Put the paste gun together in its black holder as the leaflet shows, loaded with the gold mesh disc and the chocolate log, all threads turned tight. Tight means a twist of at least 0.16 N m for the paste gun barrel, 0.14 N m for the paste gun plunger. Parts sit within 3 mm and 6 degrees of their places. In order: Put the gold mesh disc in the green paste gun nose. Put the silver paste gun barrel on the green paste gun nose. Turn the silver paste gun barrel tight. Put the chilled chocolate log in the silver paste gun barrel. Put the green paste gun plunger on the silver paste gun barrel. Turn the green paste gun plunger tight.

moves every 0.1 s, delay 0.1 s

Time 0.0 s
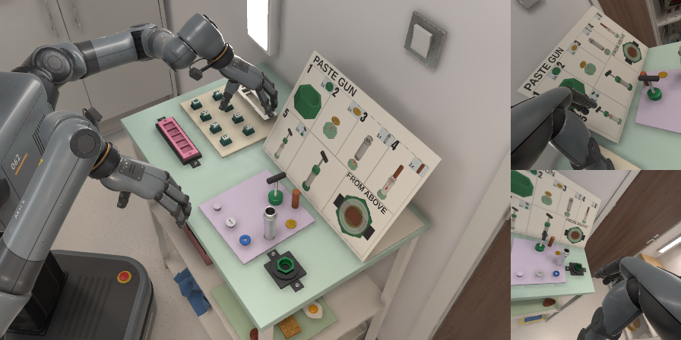C549 R456693397500600500599500490096t517487622i529606624m506607625r482607621e398685327 L498716487499600500401499511096t517513622i529394623m506393625r482393621e427715552

hold
Rm500498500
Rm500481499r501490501
Rm500456486r504458495
Ri500499500m500444464r505437468
Rm500457457r504447448
Rm500481468r501475453
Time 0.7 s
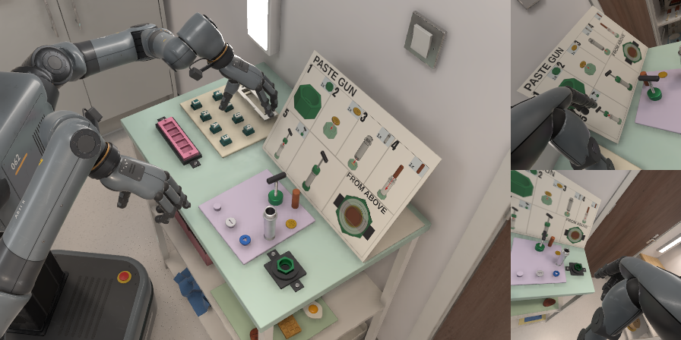C549 R456693397500600500599500490073t517487622i529605624m506549593r487544593e398685327 L498716487499600500401499511096t517513622i529394623m506393625r482393621e427715552

Rm500495486
Rm500498494
Rm500500495r500500497
R500498500m500500496 L500498500
R500492500e500492500 L500491500e500492500
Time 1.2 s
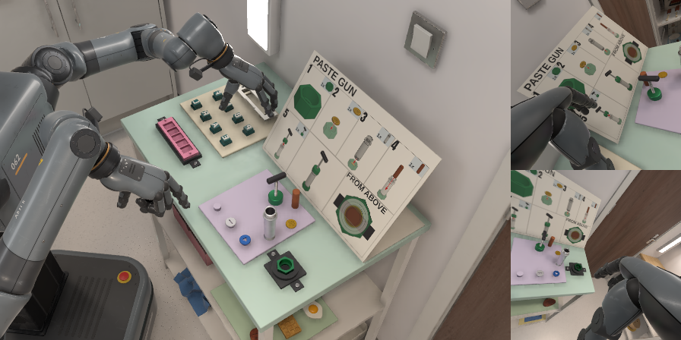C549 R457693397500600500599500490071t517487622i529605624m506544575r487540567e398685327 L498715487499600500401499511096t517513622i529394623m506393625r482393621e427715552

R500484500e500483500 L500483500e500483500
R499477500e500478500 L499477500e500478500
R499473500e502477501 L499474500e501477499
R500474500e501477501 L500475500e501477499
R500478500e500478500 L500478500e500478500
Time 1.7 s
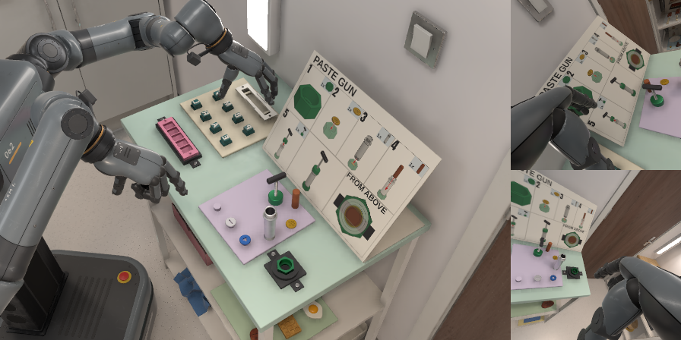C549 R456681397500600500599500490071t517487622i529605624m506544575r487540566e399674327 L498703487499600500401499511096t517513622i529394623m506393625r482393621e427704552

R500479500e500478500 L500478500e500478500
R500479500e500478500 L500478500e500478500
R500479500e500479500 L500479500e500478500
R500483500e499480499 L500483500e498480501
R500490500e498486499 L500490500e498487501
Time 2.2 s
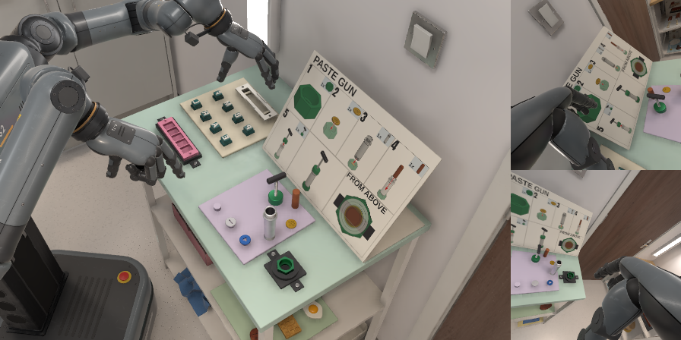C549 R456669397500600500599500490071t517487622i529605624m506544575r487540566e399662327 L498692487499600500401499511096t517513622i529394623m506393625r482393621e427692552

hold
hold
hold
hold
hold
B500500503
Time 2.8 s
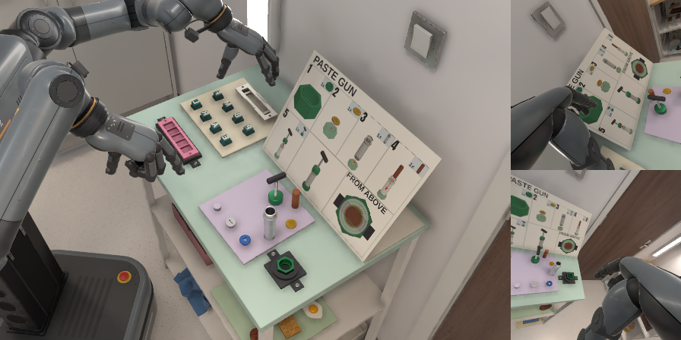C549 R457669397500600500599500490071t517487622i529605624m506544575r487540566e398661327 L499691487499600500401499511096t517513622i529394623m506393625r482393621e427691552

B502500513
B505500529
R501500502 L501500502 B507500545
R502500503 L501501503 B509500558
R501500503 L500501503 B510501565
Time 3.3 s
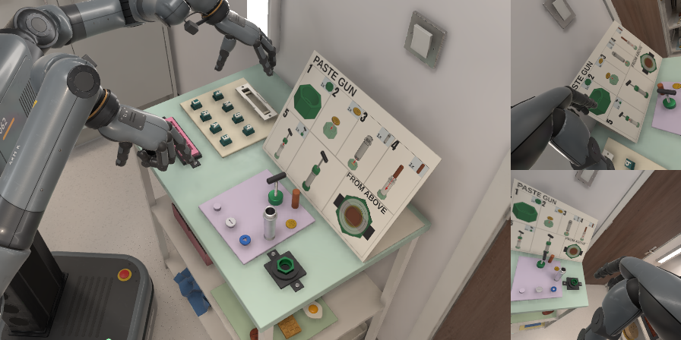C549 R463669407500600501600500500071t517487622i529605624m506544575r487540566e416661333 L496691501499600500400499501096t517513622i529394623m506393625r482393621e416691561

L499500502 B511501570
B511501569
B510501564
B509501557
B507500546
